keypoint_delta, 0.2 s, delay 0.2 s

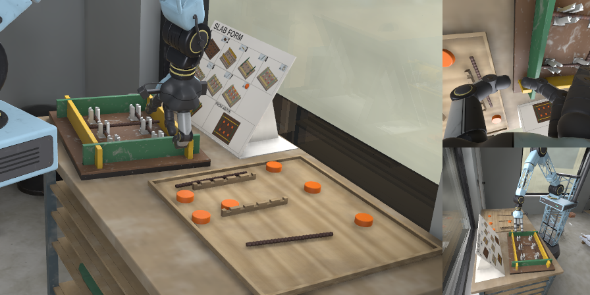R -72 664 1624, -7 98 19, -36 -20 91, 19, tips 0 -23 158, 30 121 160, 0 20 160, -30 124 157. Camera 1556, 2 39 92, 100 -6 0

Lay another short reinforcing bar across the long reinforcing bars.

R559505425506501486503503495t500500500i500504496m500500500r500499500
